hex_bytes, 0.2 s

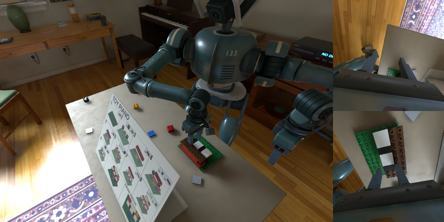R 100 562 452, 0 100 1, -81 0 -58, 37. L 342 472 306, 0 100 0, -81 0 -58, 60. Base. Camera 633, -2 66 75, 100 4 0

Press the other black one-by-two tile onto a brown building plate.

7F18077CE800800800A9E800800800800800800746800800800
